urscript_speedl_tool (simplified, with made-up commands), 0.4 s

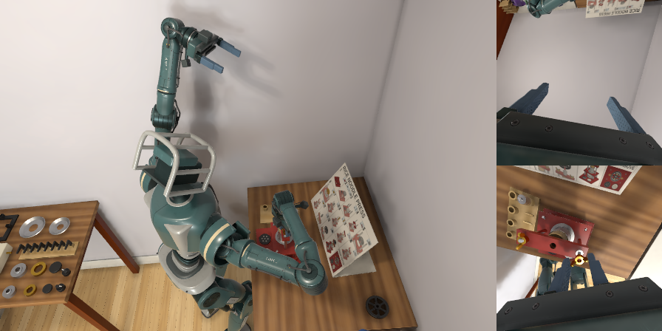R 29 1182 716, 1 100 0, 52 0 -85, 32. L -118 543 955, 82 39 -42, 42 10 90, 110. Base. Camera 2212, -8 73 67, 99 10 0

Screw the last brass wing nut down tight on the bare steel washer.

right: speedl(in_tool([0.000, 0.000, 0.033, 0.00, 0.00, 0.00]), a=5)
right: rq_move(254)
left: speedl(in_tool([0.000, 0.000, 0.000, 0.00, 0.00, 0.00]), a=5)
left: rq_move(0)
set_base([0.000, 0.000, 0.000])
